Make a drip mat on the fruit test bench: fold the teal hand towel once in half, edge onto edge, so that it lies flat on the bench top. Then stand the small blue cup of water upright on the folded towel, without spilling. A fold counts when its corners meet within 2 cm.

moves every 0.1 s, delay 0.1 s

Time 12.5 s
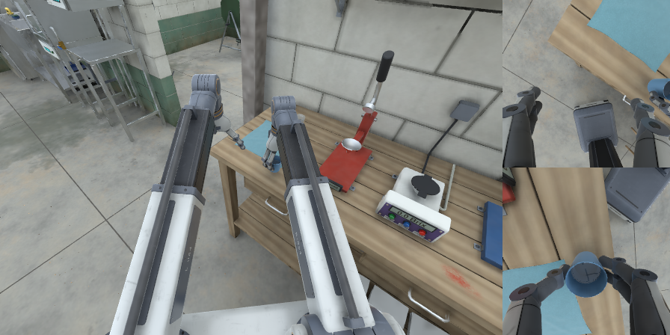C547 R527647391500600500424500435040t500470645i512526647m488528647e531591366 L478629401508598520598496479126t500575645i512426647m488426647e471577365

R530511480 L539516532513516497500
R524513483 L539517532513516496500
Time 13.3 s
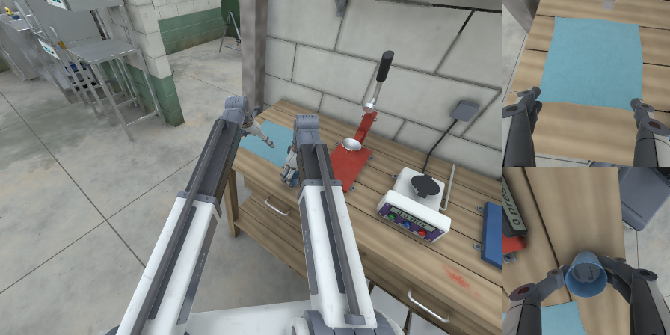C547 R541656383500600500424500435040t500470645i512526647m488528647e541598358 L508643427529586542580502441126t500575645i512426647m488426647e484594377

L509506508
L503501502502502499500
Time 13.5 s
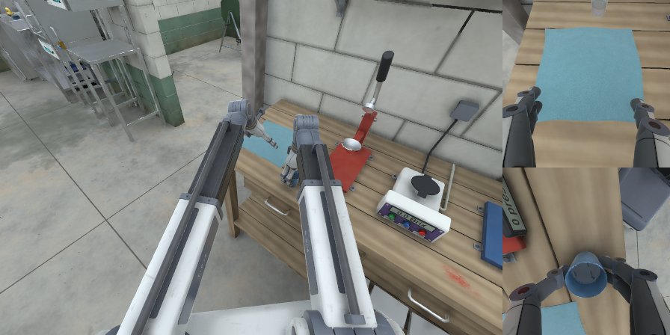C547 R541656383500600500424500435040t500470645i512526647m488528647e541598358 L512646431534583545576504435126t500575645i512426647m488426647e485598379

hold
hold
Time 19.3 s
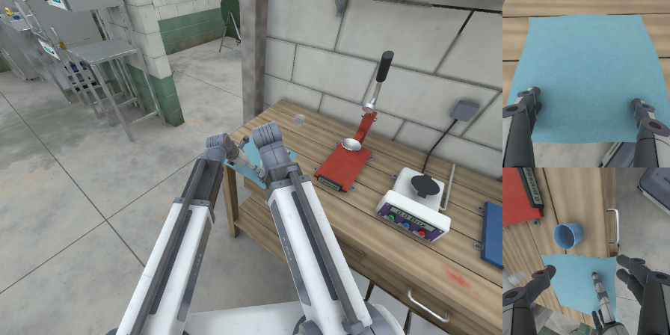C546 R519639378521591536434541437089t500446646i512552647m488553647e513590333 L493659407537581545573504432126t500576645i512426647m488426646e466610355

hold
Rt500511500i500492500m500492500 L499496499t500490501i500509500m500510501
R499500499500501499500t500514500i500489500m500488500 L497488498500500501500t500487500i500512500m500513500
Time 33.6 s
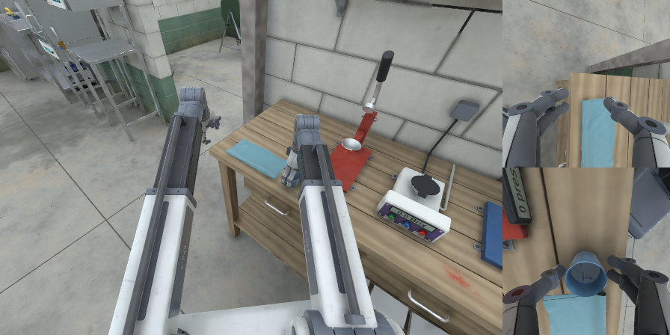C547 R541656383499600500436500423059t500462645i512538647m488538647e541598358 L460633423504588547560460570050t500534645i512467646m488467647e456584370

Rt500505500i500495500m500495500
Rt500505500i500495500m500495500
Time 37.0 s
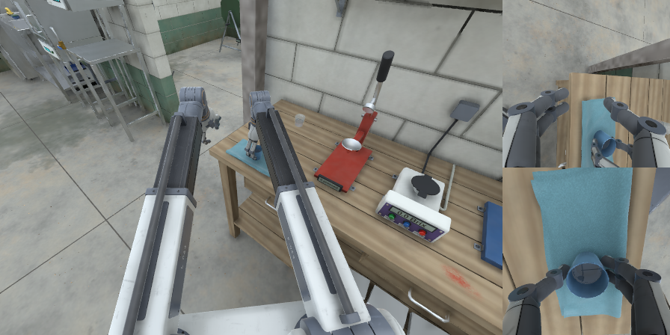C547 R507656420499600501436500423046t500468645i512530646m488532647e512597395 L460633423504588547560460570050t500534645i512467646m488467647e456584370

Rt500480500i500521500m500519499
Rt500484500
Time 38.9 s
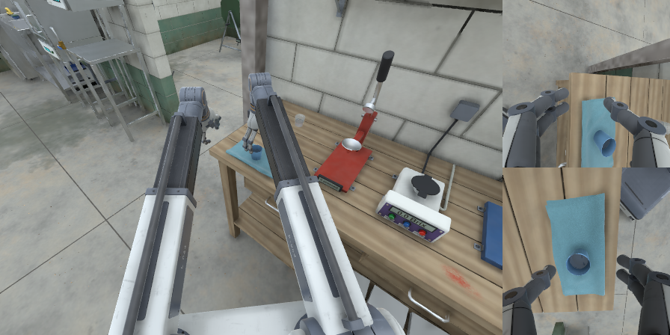C547 R506633410500600502436502423089t500446646i512552646m488553646e511578385 L460633423504588547560460570050t500534645i512467646m488467647e456584370

R493477459499500500500
R494484468499500501500
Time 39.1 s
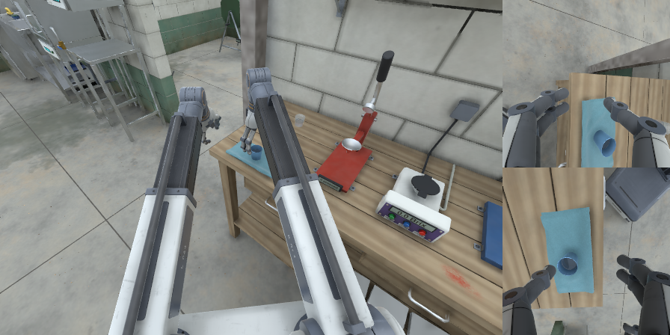C547 R505629403500600502436502423089t500446646i512552646m488553646e510576380 L460633423504588547560460570050t500534645i512467646m488467647e456584370

R497492482
R499496493499500500500
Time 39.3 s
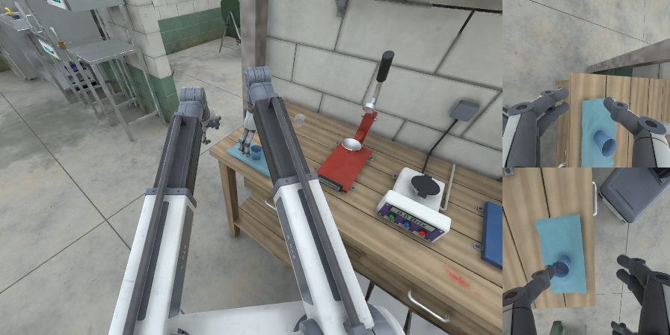C546 R499625397499600502436501423089t500446646i512553646m488553646e506572374 L455631423504588547559460570050t500534645i512467646m488467647e452583370

hold
hold
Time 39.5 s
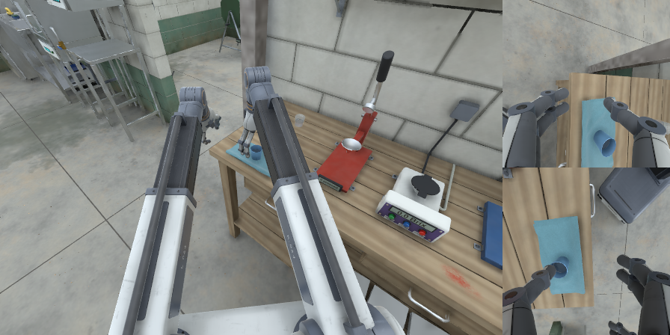C546 R499625397499600501436500423089t500446646i512553646m488553646e506571373 L455631423504588547559460570050t500534645i512467646m488467647e452583370

hold
hold
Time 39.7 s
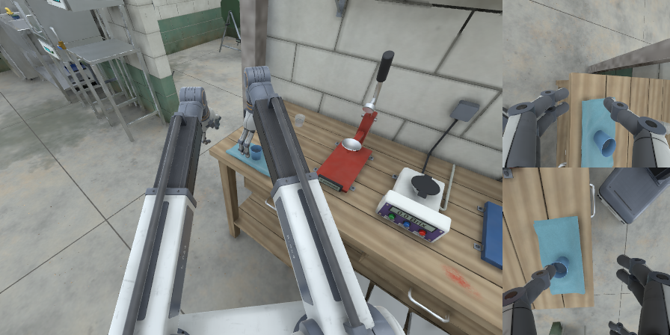C547 R503626397500600501436500423089t500446646i512553646m488553646e510572373 L460633423504588547560460570050t500534645i512467646m488467647e456584370

hold
hold
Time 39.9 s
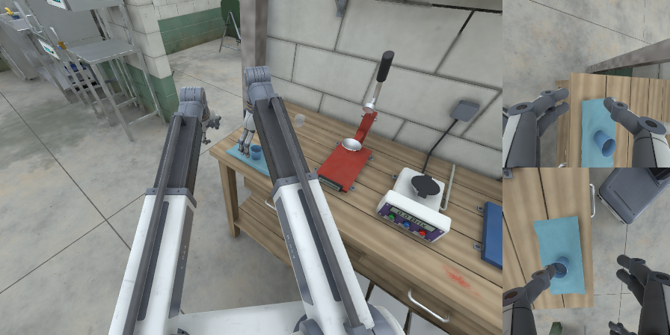C546 R499625397500600501436500423089t500446646i512553646m488553646e505571373 L455631423504588547559460570050t500534645i512467646m488467647e452583370

hold
hold
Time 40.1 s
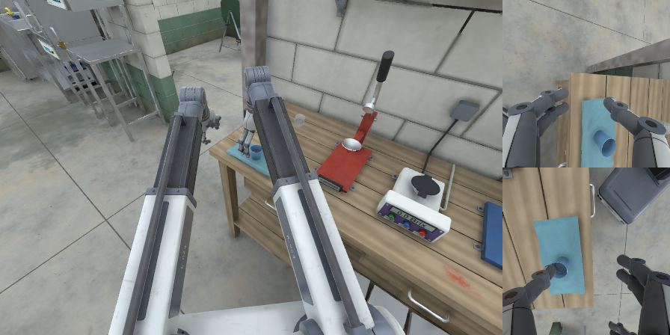C546 R499625397500600501436500423089t500446646i512553646m488553646e505571373 L455631423504588547559460570050t500534645i512467646m488467647e452583370

hold
hold
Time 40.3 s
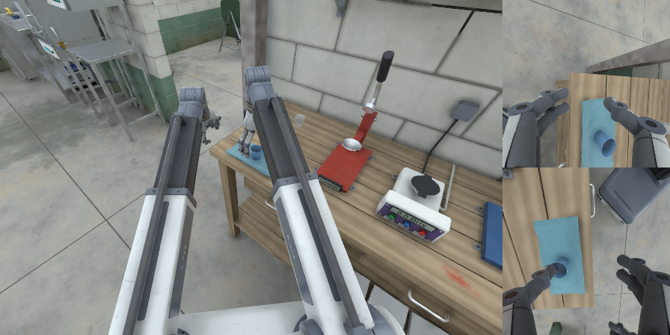C546 R499625397500600501436500423089t500446646i512553646m488553646e505571373 L455631423504588547559460570050t500534645i512467646m488467647e452583370

done
